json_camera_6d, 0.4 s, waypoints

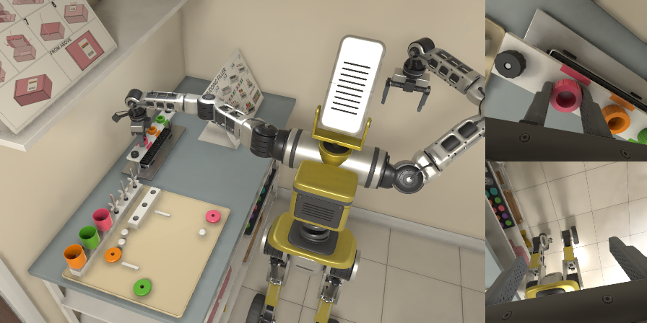R 551 -201 1417, -2 72 70, 94 25 -23, 110. L -412 -87 1688, -2 72 70, -1 -70 72, 37. Base. Camera 1250, 2 -72 -70
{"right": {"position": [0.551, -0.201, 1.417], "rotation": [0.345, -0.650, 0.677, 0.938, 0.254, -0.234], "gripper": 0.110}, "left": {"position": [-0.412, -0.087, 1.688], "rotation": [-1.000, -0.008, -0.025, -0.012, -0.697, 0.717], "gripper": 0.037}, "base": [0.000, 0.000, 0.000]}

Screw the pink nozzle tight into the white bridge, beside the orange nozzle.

{"right": {"position": [0.552, -0.200, 1.417], "rotation": [0.345, -0.650, 0.677, 0.938, 0.254, -0.233], "gripper": 0.110}, "left": {"position": [-0.412, -0.086, 1.687], "rotation": [-0.624, -0.555, 0.550, 0.781, -0.423, 0.459], "gripper": 0.027}, "base": [0.000, 0.000, 0.000]}
